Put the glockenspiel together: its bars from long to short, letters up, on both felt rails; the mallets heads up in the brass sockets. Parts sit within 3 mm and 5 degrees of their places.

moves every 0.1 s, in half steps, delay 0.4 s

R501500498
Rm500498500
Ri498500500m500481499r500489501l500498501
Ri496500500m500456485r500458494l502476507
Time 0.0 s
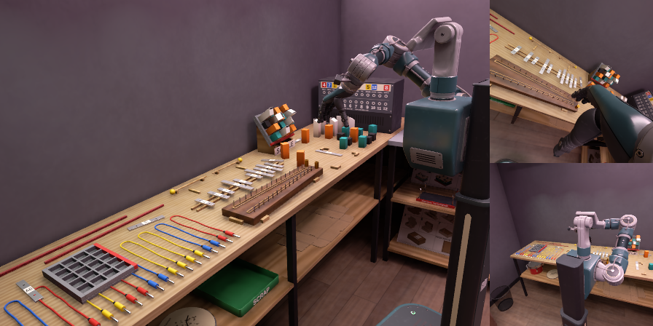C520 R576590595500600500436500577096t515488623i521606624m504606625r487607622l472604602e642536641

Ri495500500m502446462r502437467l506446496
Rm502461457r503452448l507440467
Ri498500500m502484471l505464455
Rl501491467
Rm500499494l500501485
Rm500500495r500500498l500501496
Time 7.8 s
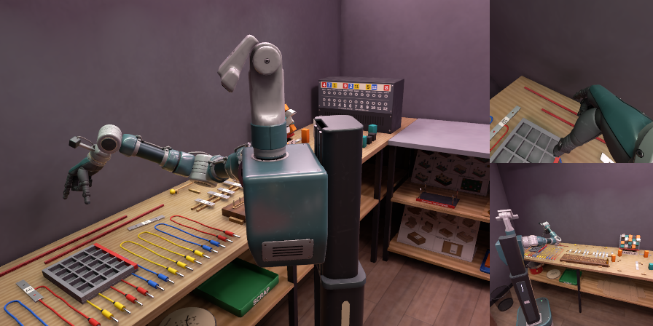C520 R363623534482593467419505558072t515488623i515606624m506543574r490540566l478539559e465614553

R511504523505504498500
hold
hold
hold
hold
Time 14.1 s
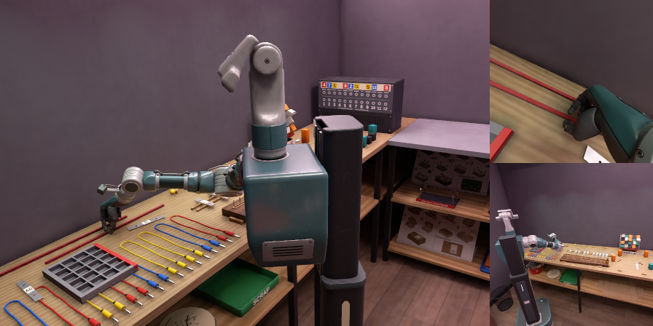C520 R370664553484596478423501563009t515530624i515563625m506544574r490540565l479539559e480626554

Ri500499500
Rt500504500i500497500
Rt500505500i501493500
Rt500505500
Rt500505500i501493500
Rt500505500i501493500
Rt500505500i501492499
Rt500503499i500494498
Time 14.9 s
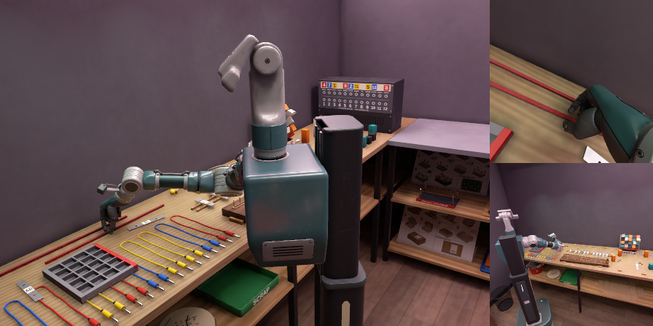C520 R370664553484596478423501563004t515534625i516561626m506543574r490540566l478539559e480626554

Rt500508497i501491496m500500498r500501498l500500498
Rt501511495i502488495m500500497r500500497l501500497
Rt501510497i502491497m500500497
Rt501506498i501494498m500500497r500500497l501501497
Rt501505499i501495499m500500497r500500497
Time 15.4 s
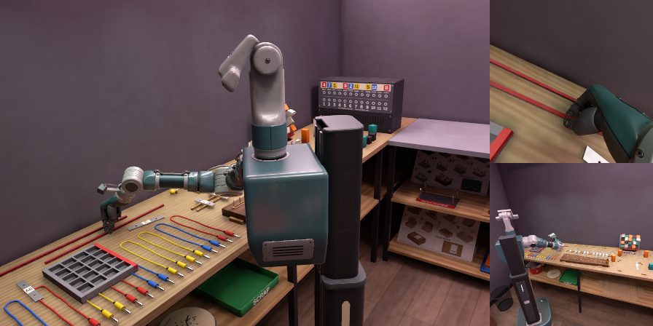C520 R370664553484596478423501563000t515536625i516556626m506543574r490540566l478539559e480626554

Rm500500497
Rr499501498l500500499
hold
Ri500495498
Rr500501500
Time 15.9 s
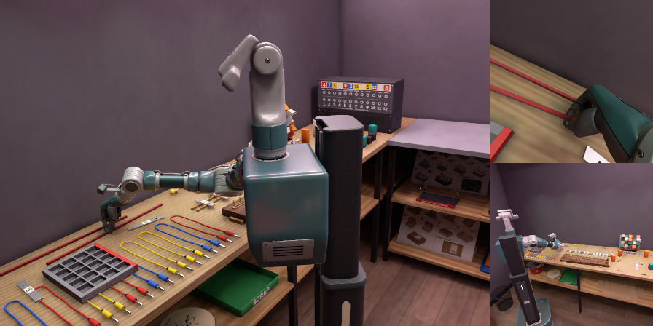C520 R370664553484596478423501563000t515536625i516556626m506544569r491540561l479540555e480626554

Rt501506498
hold
hold
R503494499
R503486499
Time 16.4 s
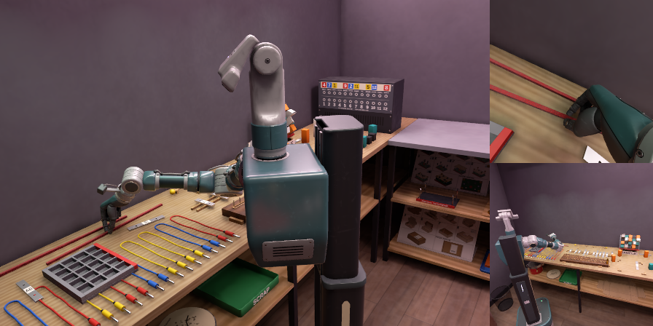C520 R370664553484596478423501563000t515536625i516556626m506544568r490541560l479540554e480626554

R501478498
R501472496
R501466496
R503468499
R503474499
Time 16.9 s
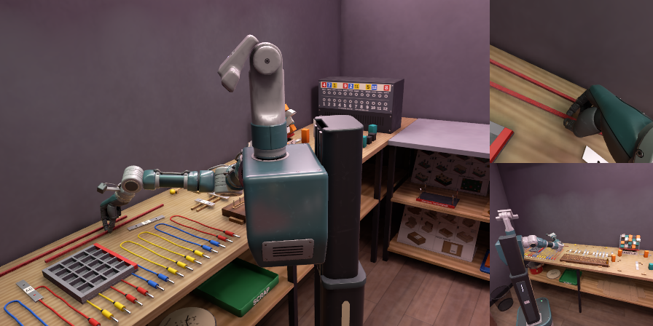C520 R370662553484596478423501563000t515536624i516556626m506544568r490541560l479540554e480626555

R503484499
hold
R503496499
hold
hold
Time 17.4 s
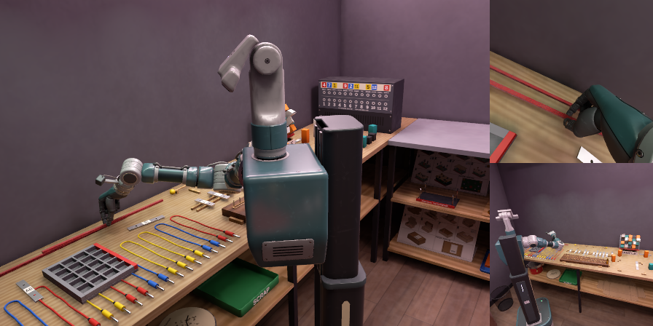C520 R370655553484596478423501563000t515536624i516556626m506544568r490541560l479540554e479624555

hold
R501490496
R504482499
R514474515e510480514
R526474535
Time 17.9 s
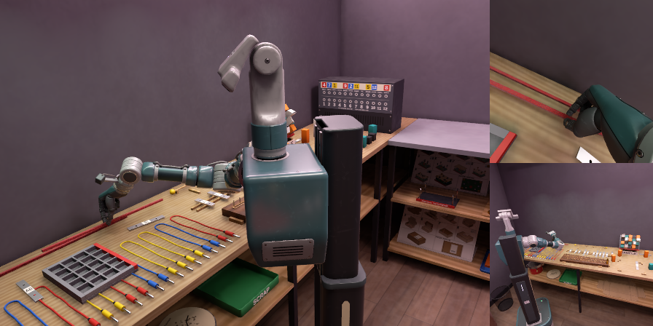C520 R370655553484596478423501563000t515536624i516556626m506544568r490541560l479540554e480624556

R543476558503500499500
R557478573
R568478584501502498500
R573480581501502498500
R561484562503502499500
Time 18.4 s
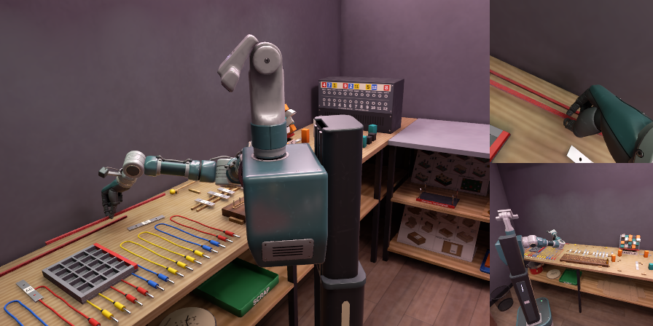C520 R375650560484596479423501563000t515536624i516556626m506544568r490541560l479540554e484618560

R546488544e542426524
R538492535e535398521
R534492529501500498500e518350515
R539490529e501324498
R555486543503500499500e503348486
